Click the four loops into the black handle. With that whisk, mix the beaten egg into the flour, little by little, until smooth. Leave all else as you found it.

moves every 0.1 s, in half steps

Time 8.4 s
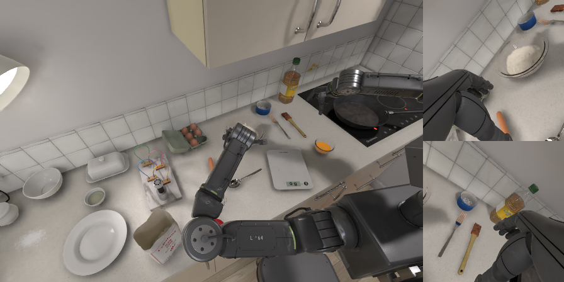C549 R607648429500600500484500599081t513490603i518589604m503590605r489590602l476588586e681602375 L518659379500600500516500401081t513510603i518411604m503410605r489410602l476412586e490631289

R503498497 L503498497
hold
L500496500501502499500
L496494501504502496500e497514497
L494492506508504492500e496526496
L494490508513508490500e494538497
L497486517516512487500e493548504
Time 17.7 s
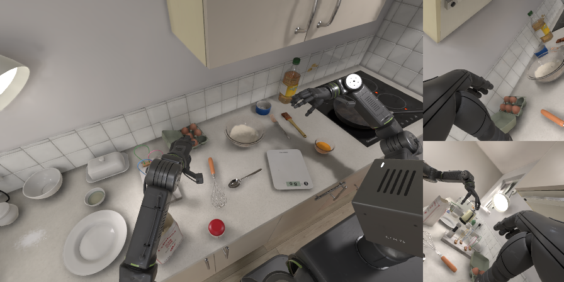C549 R584637410436575481428434479081t513490603i518589604m503590605r489590602l476588586e666652371 L478636355505593537487537408081t513510603i518411604m503410605r489410602l476412586e454644253

B503549501
B503555501
R501500501 B504561500
B504565500
B504568501
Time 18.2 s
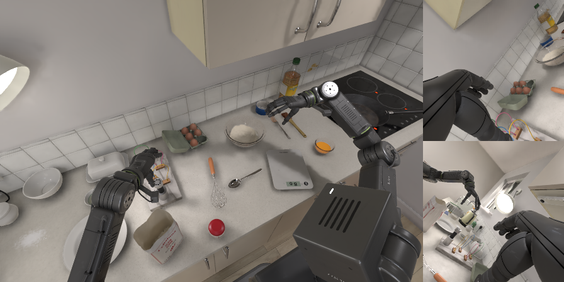C549 R555637396437575481428434479081t513490603i518589604m503590605r489590602l476588586e638652359 L448637341505593537487537408081t513510603i518411604m503410605r489410602l476412586e427644241

B504570501
B505572501
B505571501
B504569501
B504566500
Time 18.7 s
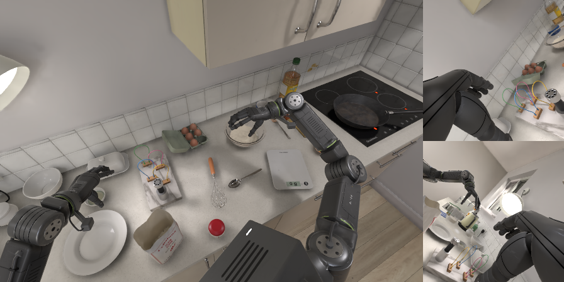C549 R520637381437575481428434479081t513490603i518589604m503590605r489590602l476588586e604652345 L413637325505593537488537408081t513510603i518411604m503410605r489410602l476412586e393644226

B504563500
B504558501
B503551501
B502544500
B502536500
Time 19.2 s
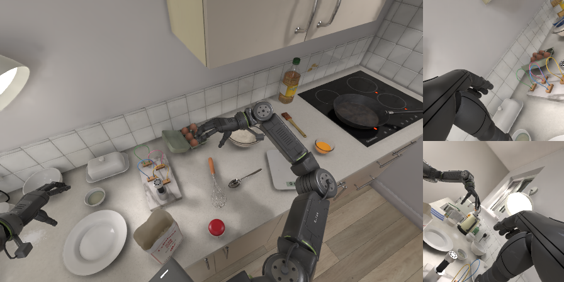C549 R492637369437575481428434478081t513490603i518589604m503590605r489590602l476588586e578652333 L386637313505593537488537408081t513510603i518411604m503410605r489410602l476412586e367644214

B502528500
B501519500
B501510500
hold
hold
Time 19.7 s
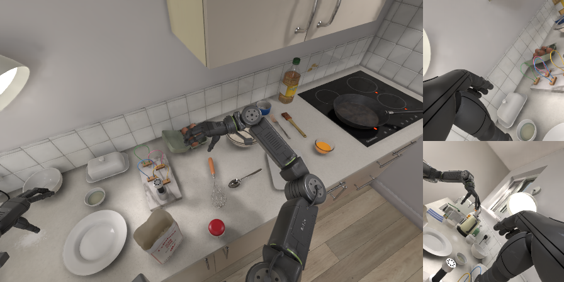C549 R485637365437575481428434478081t513490603i518589604m503590605r489590602l476588586e569652329 L378637309505593537488537408081t513510603i518411604m503410605r489410602l476412586e359644210

hold
hold
hold
hold
Ri499500500m500493500r500498500
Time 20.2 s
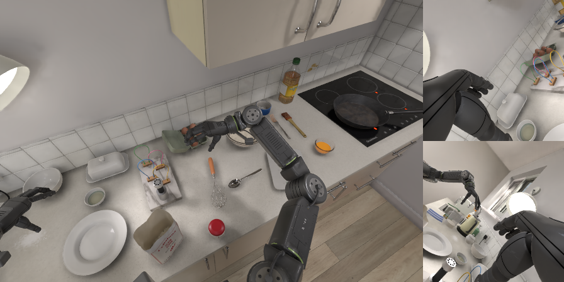C549 R485637365437575481428434478081t513490603i518589604m503590605r489590602l476588586e570652329 L379637309505593537488537408081t513510603i518411604m503410605r489410602l476412586e359644210

Ri497500500m500474495r500479500l501492504
Ri496500500m501456478r501454487l503466504
Ri496500500m502458461r502451465l506448486
Rm501476465r502469455l505458464
Rr501491471l502481464
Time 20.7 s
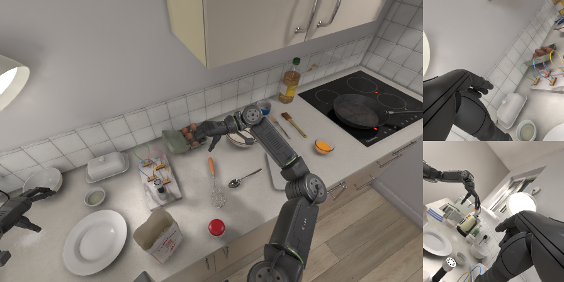C549 R485637365437575481428434479061t513490603i513589604m505538569r491534569l482535572e570652329 L379637310505593537488537408081t513510603i518411604m503410605r489410602l476412586e359644210

Rr500499488l500498478
Rm500500498r500500496l500500494
Rr500500498l501500498 Lt501500500
Rr500500499l501500499 Lt517490502i501494498m500497500r500499500
Lt542465496i502486493m500488497r499493497l499498499
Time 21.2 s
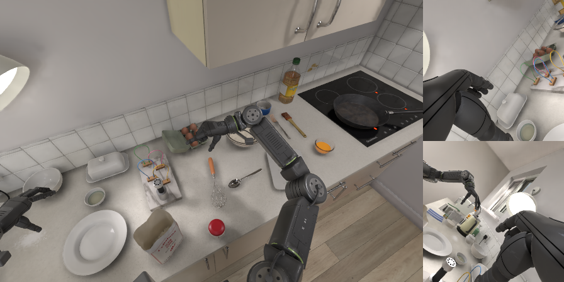C549 R485637365437575481428434479061t513489603i513589604m505537563r491534556l482532551e570652329 L379637310505593537488537408081t517508604i518410604m503410605r489410602l476412586e359644210

Lt548440481i504473482m500477492r498487494l496495497
Lt527426465i504476482m500469485r497476486l493490492
Lt494435463m500477487r497480487l492489490
Lt481461477r498485488l494490489
Li500496496m500494494r499492492
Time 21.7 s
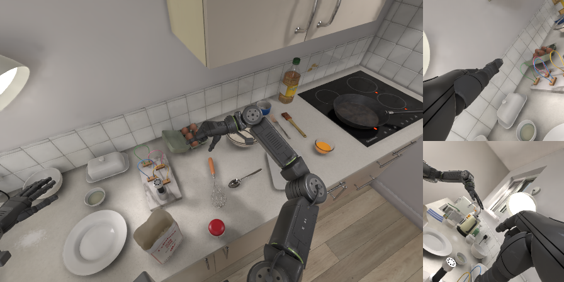C549 R485637365437575481428434479061t513489603i513589604m505537563r491534556l482532551e570652329 L379637310505593537488537408026t556418565i522384587m503375590r486383586l468401577e359644210

Lt491495498
R499500499500502500500t500503501i500492502 L503500500i500497497
R492504503497506497500t500509501i500487501 L510504507t498499500i500498497
R477510508494516494500t500511501i500485501 L521510516503504500500i500498497
R453522518487530490500t500512500i500489500 L541520535504506499500
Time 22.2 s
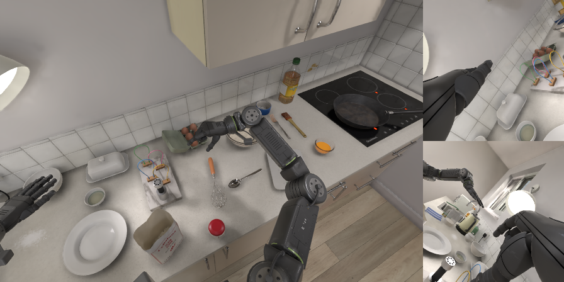C549 R484637366437576482426435482046t513498605i513576605m505537563r491534556l482532551e569652329 L380637311505593537488537408024t547413563i522381584m503371586r485378582l467399574e359644211

R432532528482544487500t500511500i500488500 L559530554507510499500t500499499i501497496
R412542537477558483500t500512500i500488500 L579540571507512499500
R401548542473566479500t500512500i500489500 L592548583508514497500
R394550547472572477500t500510500i500495500 L599552590510514499500t501500500
R391550547472572477500t500509500i500496500 L599552590510514499500i500498498
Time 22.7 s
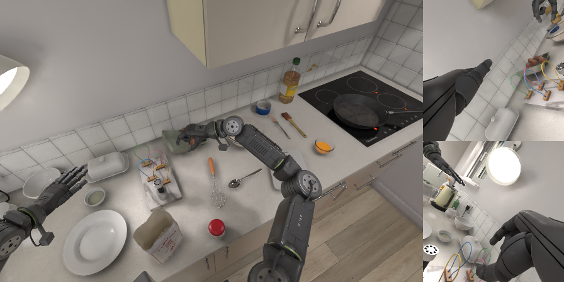C549 R467647374443582492419446521020t513515605i513560606m505537563r491534556l482532551e565651332 L395645325509591541481542411024t547413562i523380583m503371586r485378582l467398574e359648225

R390548545473572479500t500509498i501486497m500500499r500500499l500501499 L595548583510514499500t499500500e521528592
R390548545473572479500t499500500i500498500m500499500 L583542572508512497500i500498498
R390546545473574479500t500503499i500498499m500499500e393454537 L564530555507510499500i500498498
R391546547476574479500t500499501i500506501m500500501 L542520537
R395544545477570480500m500501500 L524512518
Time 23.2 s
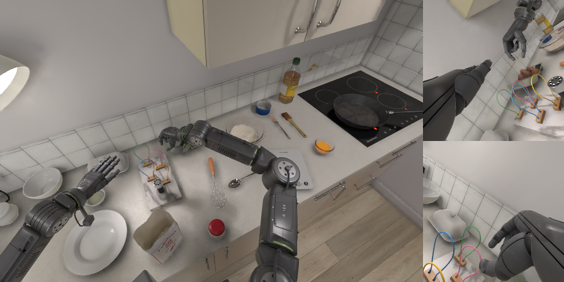C549 R445657384455589499434468568011t513521604i513554605m505536563r491534555l482533550e548643339 L410653340513589544474546415025t546413562i523378580m503371586r485378582l467398573e363653240

R405540541480564480500 Li500501500
R426530531484550484500i499501500 Li500501501l500500499
R449520523489536489500 L501498499501500499500i500501501
hold
R490504504 Ll500498497
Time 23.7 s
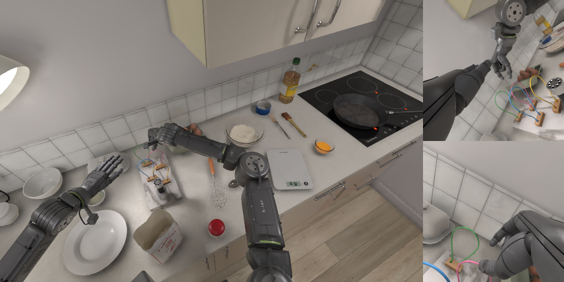C549 R431664391465594501457482588014t513520605i512557605m505537562r491534555l482533550e527640341 L412654341514588545474547415025t546413562i523379581m503371586r485378582l467400575e364654242

hold
R501500499500502500500
hold
hold
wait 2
R503508497
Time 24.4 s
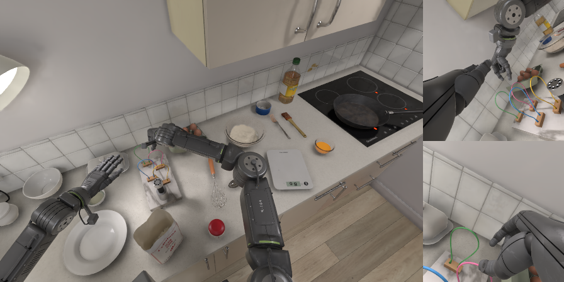C549 R431664391465594502458483589014t513520605i512557605m505537562r491534555l482533550e526640341 L412654341514588545474547416025t546413562i523379581m503371586r485378582l467399574e364654242

R503518497
R503532497
R503538497
R503538497
R503532497
